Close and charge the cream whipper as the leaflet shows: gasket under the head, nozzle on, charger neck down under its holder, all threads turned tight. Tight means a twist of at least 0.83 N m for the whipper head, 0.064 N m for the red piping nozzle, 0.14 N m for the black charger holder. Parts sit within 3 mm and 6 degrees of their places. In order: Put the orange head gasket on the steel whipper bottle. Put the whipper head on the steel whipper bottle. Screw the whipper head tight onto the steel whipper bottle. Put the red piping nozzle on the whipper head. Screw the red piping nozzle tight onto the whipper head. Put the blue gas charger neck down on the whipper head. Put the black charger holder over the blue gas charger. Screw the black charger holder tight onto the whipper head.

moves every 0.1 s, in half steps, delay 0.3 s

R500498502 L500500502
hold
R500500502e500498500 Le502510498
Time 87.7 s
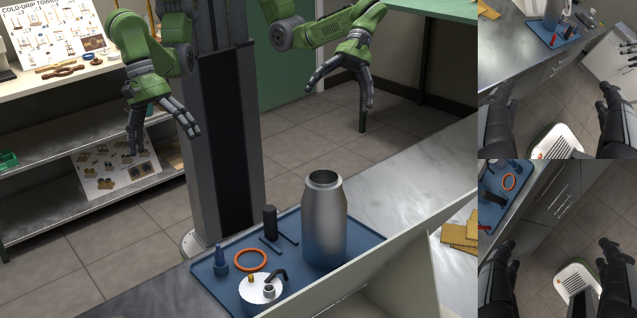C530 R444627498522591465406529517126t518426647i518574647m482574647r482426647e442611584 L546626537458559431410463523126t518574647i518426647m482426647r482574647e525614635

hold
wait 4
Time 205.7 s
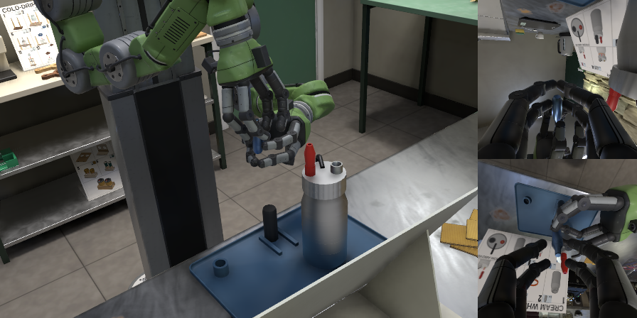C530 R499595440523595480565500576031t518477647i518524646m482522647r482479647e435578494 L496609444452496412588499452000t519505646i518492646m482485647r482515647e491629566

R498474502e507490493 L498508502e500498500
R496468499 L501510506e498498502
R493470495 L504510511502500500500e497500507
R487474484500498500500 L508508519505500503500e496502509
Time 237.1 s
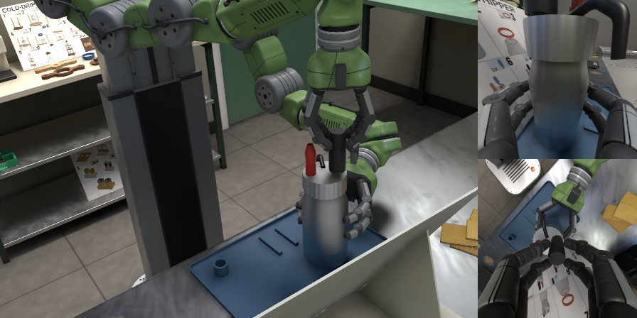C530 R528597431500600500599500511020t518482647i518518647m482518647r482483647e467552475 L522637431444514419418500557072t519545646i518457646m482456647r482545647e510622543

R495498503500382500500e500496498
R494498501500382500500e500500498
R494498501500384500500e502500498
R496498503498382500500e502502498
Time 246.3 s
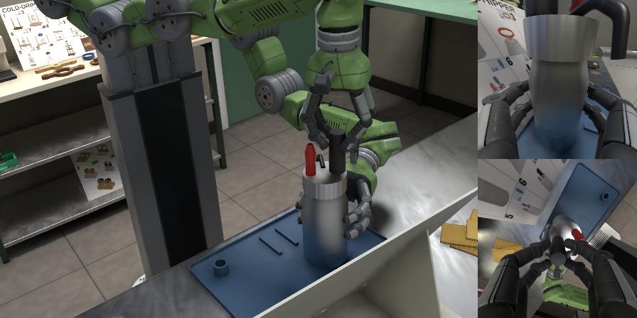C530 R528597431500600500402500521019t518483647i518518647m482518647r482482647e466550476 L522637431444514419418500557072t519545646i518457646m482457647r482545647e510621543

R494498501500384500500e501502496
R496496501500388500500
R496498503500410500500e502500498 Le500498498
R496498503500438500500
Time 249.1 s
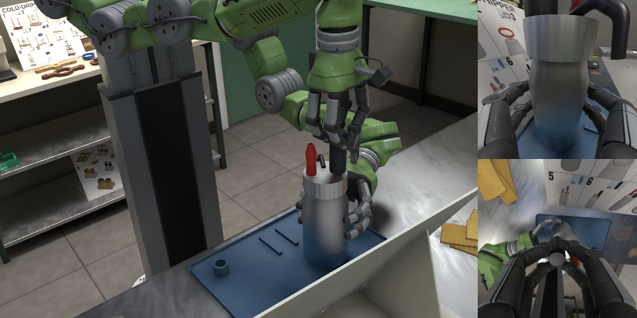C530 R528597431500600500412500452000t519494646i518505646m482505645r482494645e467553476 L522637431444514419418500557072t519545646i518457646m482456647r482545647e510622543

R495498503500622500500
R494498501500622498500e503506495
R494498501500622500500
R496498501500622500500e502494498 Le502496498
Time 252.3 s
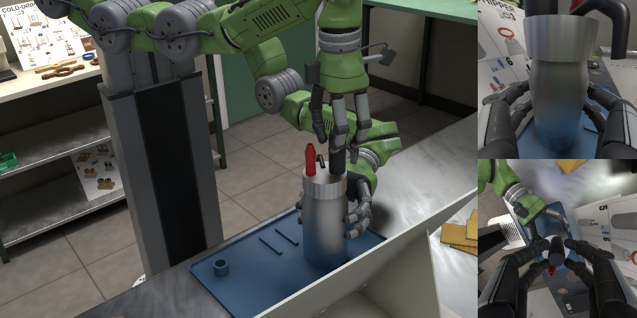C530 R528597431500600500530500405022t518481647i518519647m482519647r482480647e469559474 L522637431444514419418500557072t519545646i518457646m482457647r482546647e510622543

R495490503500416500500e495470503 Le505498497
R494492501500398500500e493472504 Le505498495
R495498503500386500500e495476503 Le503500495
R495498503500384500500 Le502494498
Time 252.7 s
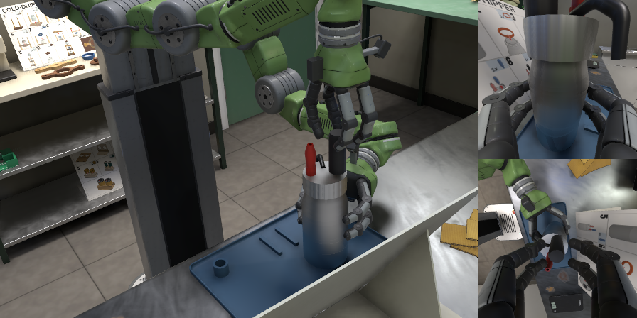C530 R528595431500600500560500420035t518474647i518526647m482526647r482474647e468555475 L522637431444514419418500557072t519545646i518457646m482457647r482546647e510622543

R496498503500382500500
R496496501500382500500
R495500503500382500500e500490498
R496498503500384500500e502500498
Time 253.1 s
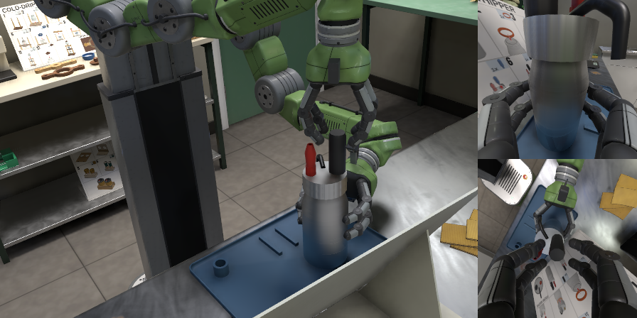C530 R528594431500600500599500489036t518474647i518526647m482526647r482474647e467550475 L522637431444514419418500557072t519545646i518457646m482457647r482546647e510621543

R498498500500382500500
R500496500500382500500e505492495
R502496502500382500500 Le502494498
R503500505500382500500e508496498
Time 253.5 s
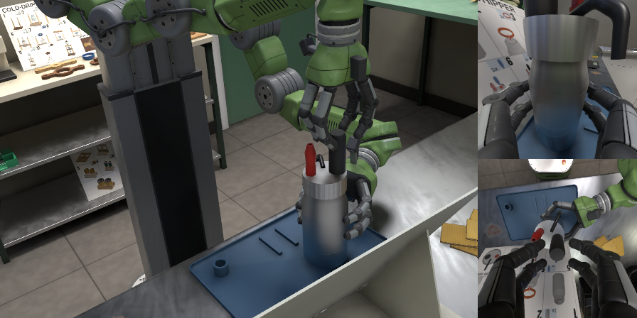C530 R528595431500600500574500567036t518474647i518526647m482526647r482474647e467548476 L522637431444514419418500557072t519545646i518457646m482457647r482546647e510622543

R505498507500382500500e508500498 Le504492497
R502502510500382500500e506510501
R500496512500382498500e503504504
R495500517500382500500e501510506
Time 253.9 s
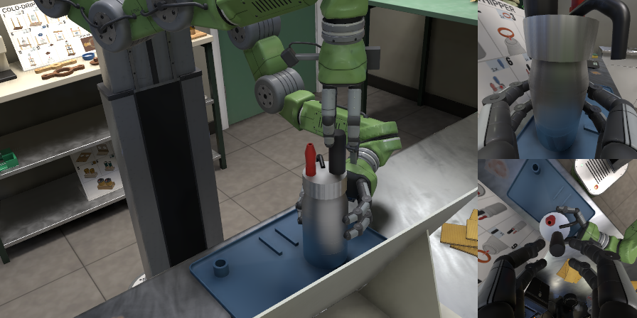C530 R529595431500600501500499600036t518474647i518526647m482526647r482474647e468547475 L522637431444514419418500557072t519545646i518457646m482457647r482546647e510622543

R493500518498390500500e500510508
R493502514498402500500e495512507
R492508512500426500500 Le504494497
R493510507502460500500
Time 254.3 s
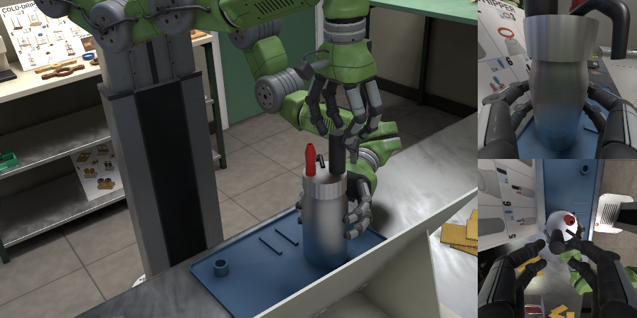C530 R530594434500600500427500568036t518474647i518526647m482526647r482474647e468549477 L522637431444514419418500557072t519545646i518457646m482457647r482546647e510622543

R495508503500484500500
hold
hold
R495498503
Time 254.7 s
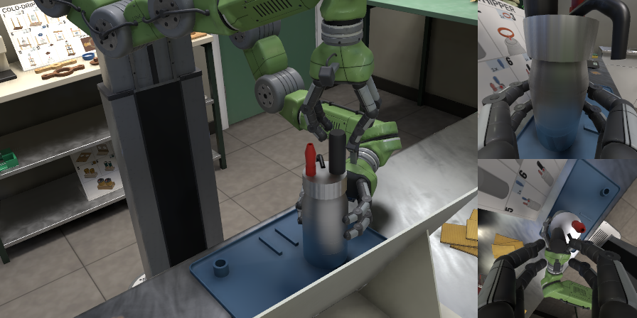C530 R530597435500600500408500539036t518474647i518526647m482526647r482474647e467550478 L522637431444514419418500557072t519545646i518457646m482457647r482546647e510621543

hold
hold
hold
Rt500506500i500495500m500495500r500506500
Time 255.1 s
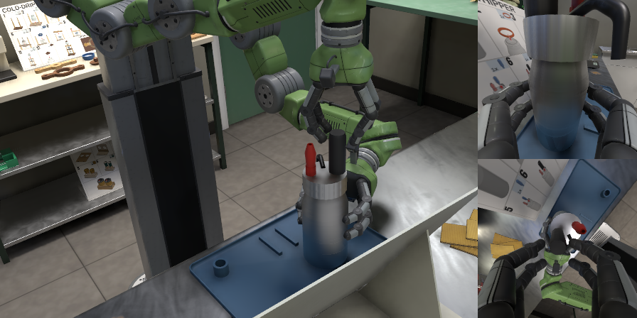C530 R529597435500600500408500538036t518474647i518526647m482526647r482474647e467551478 L522637431444514419418500557072t519545646i518457646m482457647r482546647e510621543

hold
Rt500506500i500495500m500495500r500506500
Rt500506500i500495500m500495500r500506500
Rt500506500i500495500m500495500r500506500
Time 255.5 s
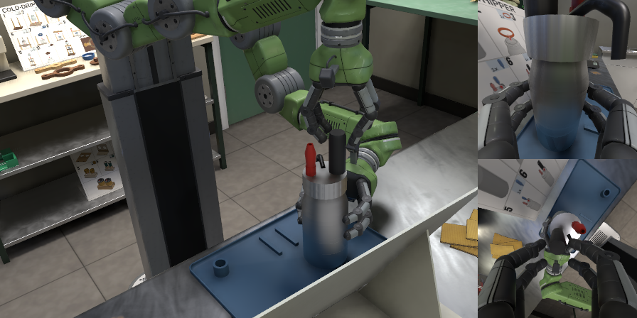C530 R529597435500600500408500538028t518478647i518523647m482523647r482478647e467551478 L522637431444514419418500557072t519545646i518457646m482457647r482546647e510621543

Rt500501500i500499500m500495500r500506500
Rt500500499m500495500r500506500
Rm500495500r500506500
Ri500500499m500494500r500506499
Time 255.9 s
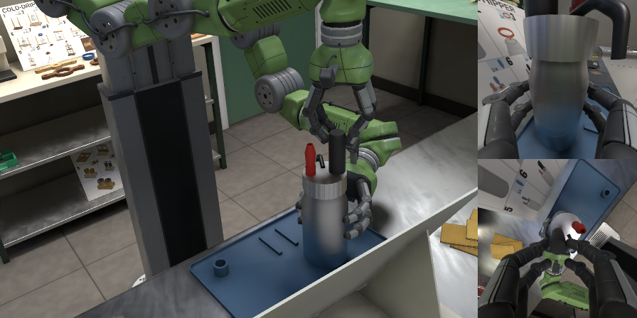C530 R529596435500600500408500538024t518481648i518521647m482518647r482484647e467551478 L522637431444514419418500557072t519545646i518457646m482457647r482546647e510621543

Rm500494499r500507499
Rm500494500r500506500
Rm500495500r500505500
Rm500495500
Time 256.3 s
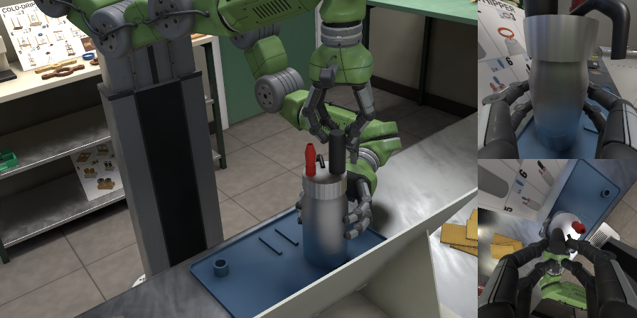C530 R529597435500600500408500538026t518480647i518522647m482511647r482491647e467551478 L522637431444514419418500557072t519545646i518457646m482457647r482546647e510621543

Rt500506498i500493498m500494497r500507497
Rt500516494i500478492m500480489r500521488
Rt500525488i500466484m500469479r500533478
R496498501500510500500t500527486i500463480m500466476r500535474
R500498500500524500500t500527486m500466476r500535475
R502496498500550498500
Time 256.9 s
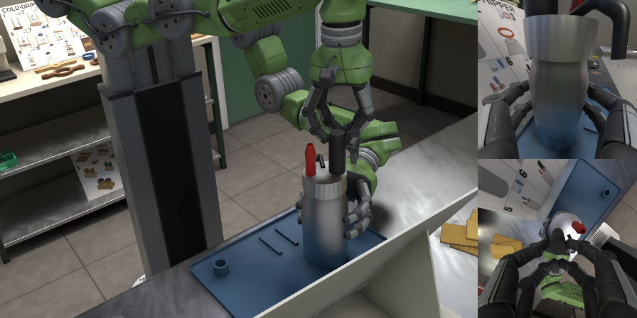C530 R529597435500600500408500538022t518482647i518520646m482506646r482496646e467551478 L522637431444514419418500557072t519545646i518457646m482457647r482546647e510621543

R505496495500578498500m500466477
R507496493500598498500
R504496489500604500500
R502496487500606500500
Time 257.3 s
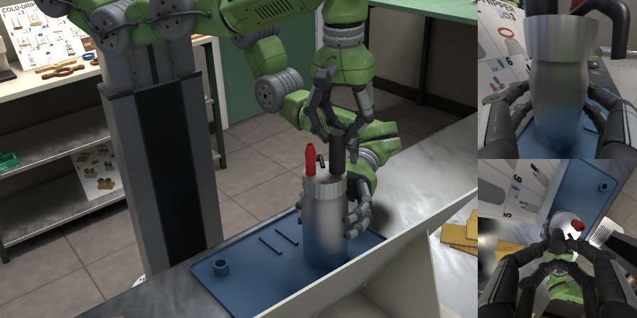C530 R531597434500600500426500567020t518483646i518519646m482506645r482497646e468552477 L522637431444514419418500557072t519545646i518457646m482457647r482546647e510621543

R500496488500606498500
R495496487500608498500
R491496487500608498500
R489496488500604500500
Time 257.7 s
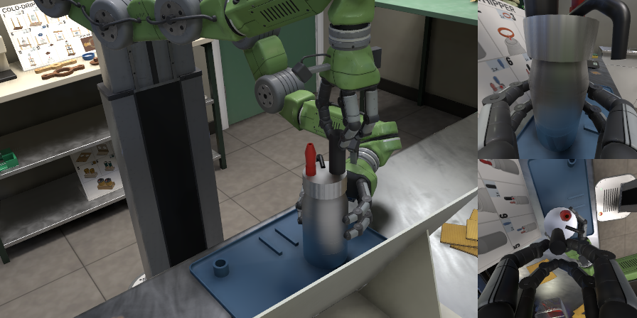C530 R532597432500600500481500598020t518483646i518519646m482506645r482497646e470552475 L522637431444514419418500557072t519545646i518457646m482457647r482546647e510621543

R488496490500600500500
R488496492500588500500
R489496496500572500500
R487496498500558500500
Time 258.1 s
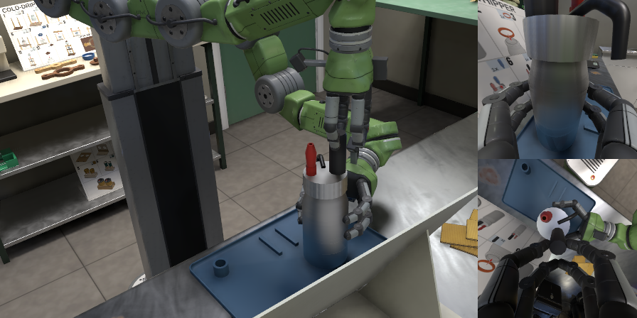C530 R531597428500600500553500585020t518483646i518519646m482506645r482497646e470553473 L522637431444514419418500557072t519545646i518457646m482457647r482546647e510621543

R487496498500552498500
R485496499500550500500
R486496501500548500500
R488496500500542500500
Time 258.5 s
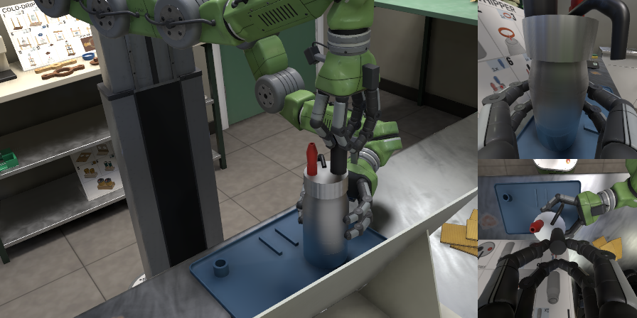C530 R530597427500600500587500549020t518483646i518519646m482506645r482497646e470554472 L523637431444514419418500557072t519545646i518457646m482457647r482546647e510621543

R490496502500532500500
R492496502500520500500
hold
hold
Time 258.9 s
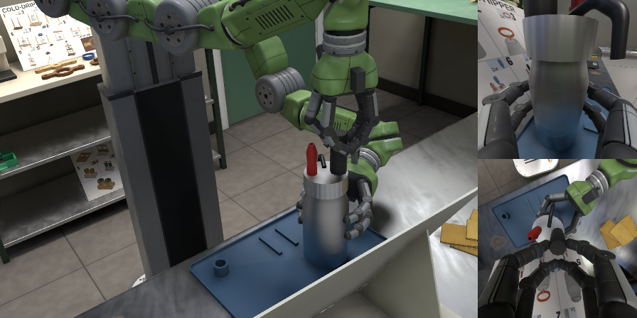C530 R529597426500600500598500520021t517483646i518519646m482506645r482497646e469556472 L523637431443514419418500557072t519545646i518457646m482457647r482546647e510621543

Rt501521491i499471487m500473484r500527483
Rt501507498i500490497m500490496r500510496
Rt500499500i500501500m500501500r500499500
R493498504t500499500m500501500
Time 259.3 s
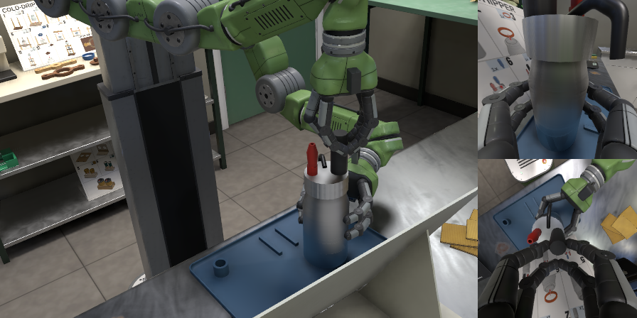C530 R529597426500600500599500515021t517483646i518519646m482506645r482496646e469556472 L523637431443514419418499558072t519545646i518457646m482457647r482546647e511621542

Rt500499499i500502500m500501499r500499499
Rt500499499i500502500m500501499r500499499
R495498503t501496499i500506500m500507500r500493500
Rt501491499i500509500m500516500r500484500
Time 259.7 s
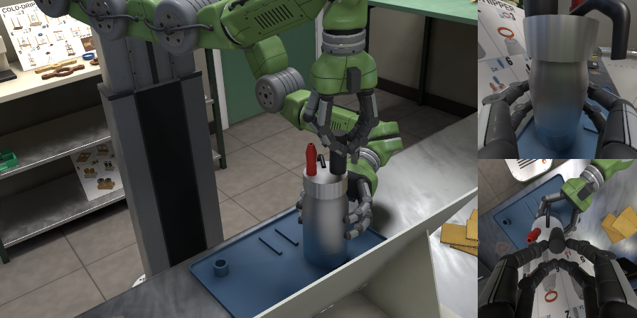C530 R529597426500600500599500515026t517479647i518521646m482508646r482494646e469556472 L522637431443514419418500557072t519545646i518457646m482457647r482545647e510621543

Rt501491500i500507500m500516501r500482501
Rt501496501i500502501
Rt501502501i500498501
Rt501504500i500497500r500497500
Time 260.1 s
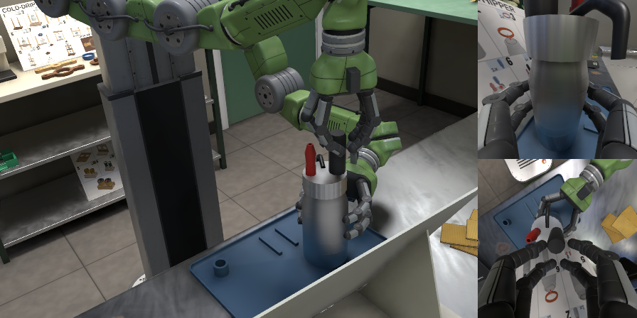C530 R529597426500600500599500515038t517473646i518527646m482517646r482485646e469556472 L522637431444514419418500557072t519545646i518457646m482457647r482546647e510621543

Rt500503500
Rr500499500
hold
hold
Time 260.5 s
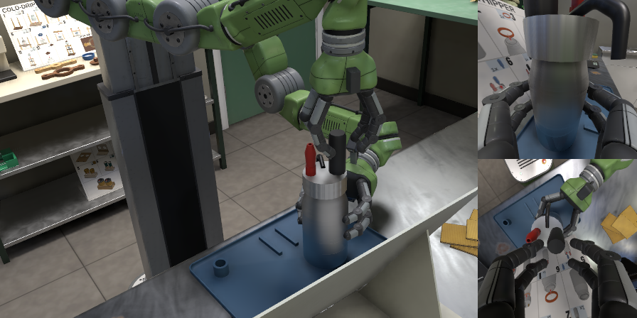C530 R529597426500600500599500515037t518473647i518526647m482525646r482475647e469556472 L522637431444514419418500557072t519545646i518457646m482457647r482546647e510621543

hold
hold
R493498504
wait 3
R495492503 Lt500491499i501515498m501515499r501485499
R495486503 Lt500499500i500500501m500500501r500500501
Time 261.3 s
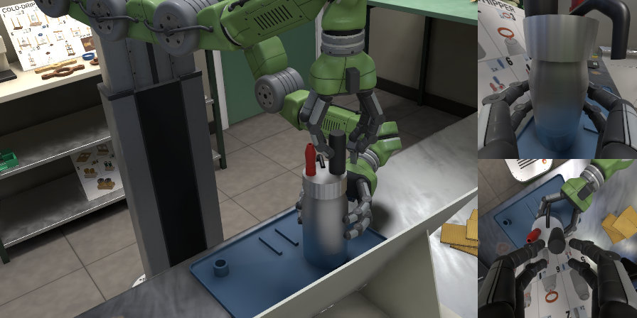C530 R528597426500600500599500515037t518474647i518526647m482525646r482474647e469556472 L522637431444514419418500557072t519545646i518457646m482457647r482546647e510621543

R495476503 Lt500501500i500499500m500499500r500501500
R490468500t500497500i500503500m500503500r500497500 Lt500501500i500499500m500499500r500501500
R484462493496494499500t500492500i500508500m500509500r500491500 Lt500502500i500499500m500499500r500502500
R474466483493488497500t500489500i500511500m500512500r500488500 Lt500502500i500498500m500498500r500502500
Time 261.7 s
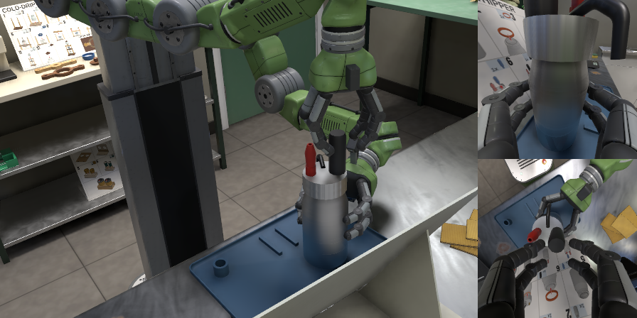C530 R528594427500600500599500515037t518474647i518526647m482525646r482474647e469554472 L522637431444514419418500557076t519547646i518455647m482455647r482547647e510621543

R464472472489480494500i500509500e476508493 L498498502t500508500i500490500m500490500r500509500e505498495
R451480461486474493500e466514492 Lt500512500i500485500m500486500r500513500e505498497
R441490450482468493500e456522492 L499496506t500514500i500485500m500485499r500513499e504500497
R438496445480464492500e453532489 L502496510t500509500m500491499
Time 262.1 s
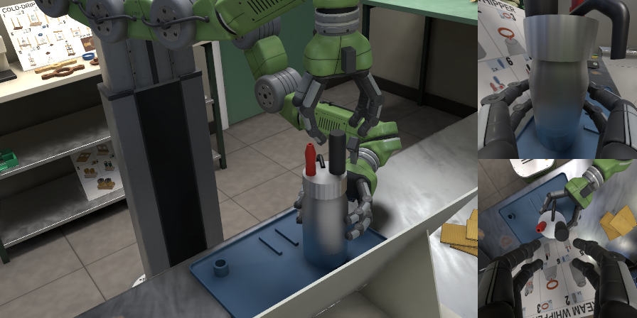C530 R525588423503600496597498523056t518464647i518535647m482535646r482464647e467554471 L522637431444514419418500557082t519550647i518452647m482452647r482550647e510621543

R438498443480462492500e453540487 L510496518
R440498443480462492500 L516494527r500501500
R447500449482468493500 L524492540t500499500
R458500461487476494500 L531490551
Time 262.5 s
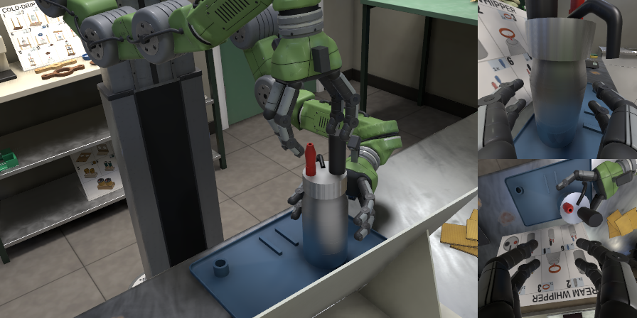C530 R514587411511598484589497546059t518463647i518537647m482537646r482462647e457560469 L524637433444514418418500557110t519563647i518438647m482438647r482563646e510622544

R471498475491484498500 L536490556
R481498485493488497500 L535490554
R491498494496494499500 L532490547
L526492540
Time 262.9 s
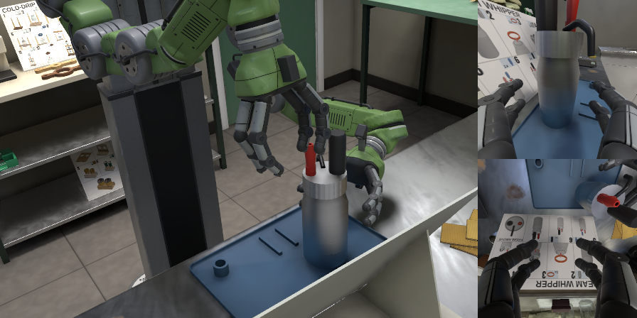C530 R505587402519596478578499562059t518463647i518537647m482537646r482462647e450567467 L530635442444514418417500557109t519563647i518437647m482438647r482563647e510623549

L516494527
L510496518
hold
hold
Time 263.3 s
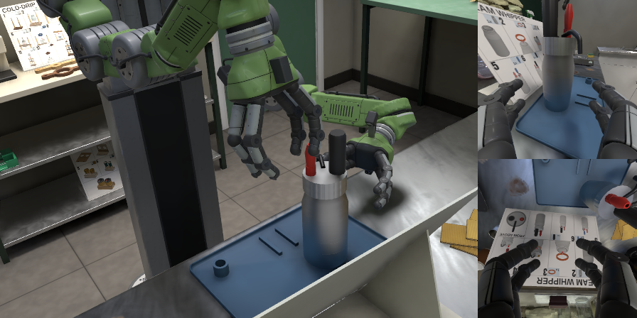C530 R504587401520595476577500564059t518463647i518537647m482537646r482462647e449567466 L536634450444514418418500557109t519563647i518437647m482438647r482563647e511624551

hold
hold
hold
R498500500
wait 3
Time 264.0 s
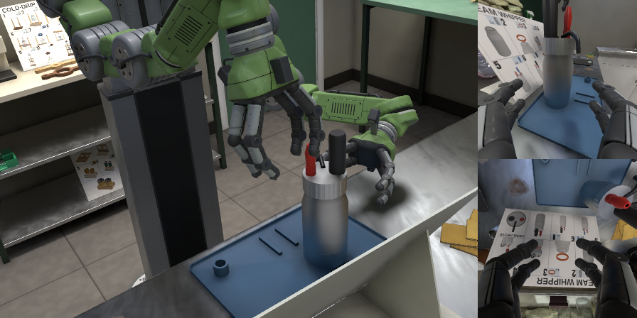C530 R505587401520595476577500564059t518463647i518537647m482537646r482462647e450567466 L536634451444514418418500557109t519563647i518437647m482438647r482563647e512624552

hold
R498498502
hold
hold
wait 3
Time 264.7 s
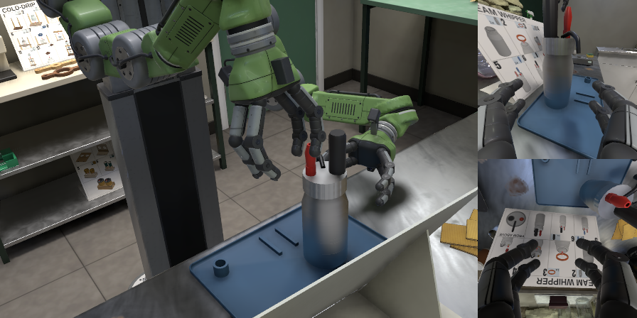C530 R505587401520595476577500564059t518463647i518537647m482537646r482462647e450567466 L536634451444514418418500557109t519563647i518437647m482438647r482563647e512624552

hold
hold
hold
hold
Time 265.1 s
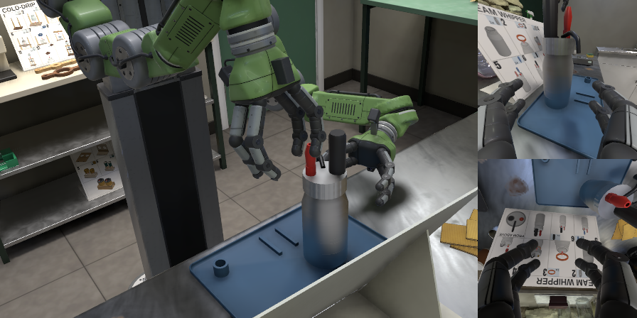C530 R505587401520595476577500564059t518463647i518537647m482537646r482462647e450567466 L536634451444514418418500557109t519563647i518437647m482438647r482563647e512624552

hold
hold
hold
hold
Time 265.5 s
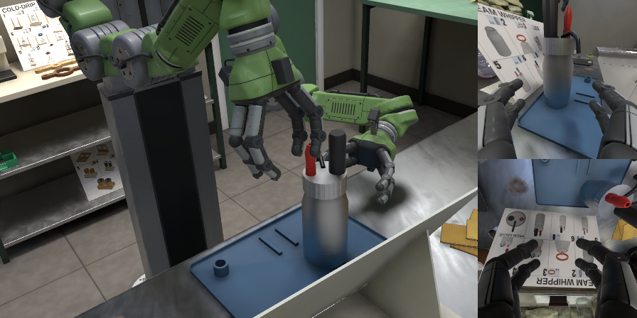C530 R505587401520595476577500564059t518463647i518537647m482537646r482462647e450567466 L536634451444514418418500557109t519563647i518437647m482438647r482563647e512624552

done
